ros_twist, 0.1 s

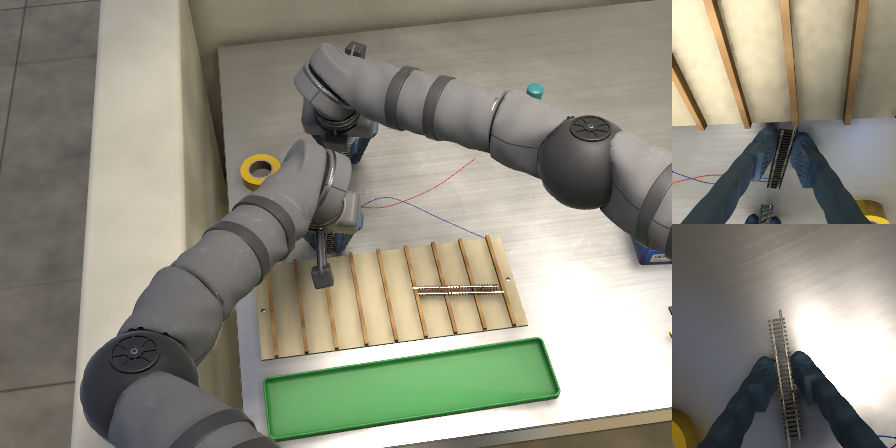R 773 -108 22, 29 -24 -93, -62 -78 0, 14. L 644 0 17, 28 -23 -93, 63 78 0, 14. Camera 38 333 956, 53 -30 -79, -52 -85 -2

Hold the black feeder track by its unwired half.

right_twist: {linear: {x: 0.000, y: 0.000, z: 0.000}, angular: {x: 0.00, y: 0.00, z: 0.00}}
right_gripper: {position: 0.007}
left_twist: {linear: {x: 0.000, y: 0.000, z: 0.000}, angular: {x: 0.00, y: 0.00, z: 0.00}}
left_gripper: {position: 0.007}
